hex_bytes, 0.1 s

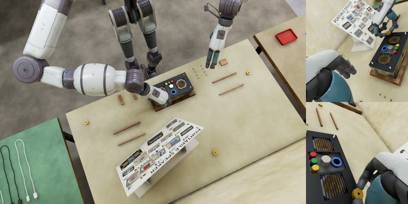R 16 1110 362, -2 100 -1, 93 2 -36, 9, tips 23 37 133, 27 77 135, 9 55 89. L 287 993 587, 1 100 0, 19 0 98, 119, tips 21 14 152, 29 -129 154, 6 -130 155. Base. Camera 1185, -1 95 31, 100 1 0

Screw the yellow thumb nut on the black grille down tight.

800800800800800800E4B8027EE80080381D800800800800800800800800800800000800800800800800800800800800800800800
